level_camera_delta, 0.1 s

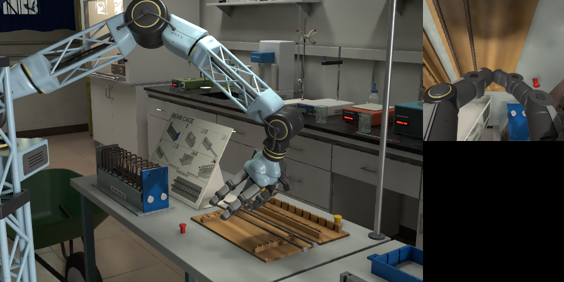R 118 518 1428, -25 91 34, -83 -3 -55, 0, tips 0 -12 176, 30 123 158, 0 7 178, -30 122 158. Base. Camera 621, 0 23 97, 100 0 0

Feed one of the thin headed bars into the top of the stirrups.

R517514509501500499511t500492500i500502499m500510500r500502499 B500500500
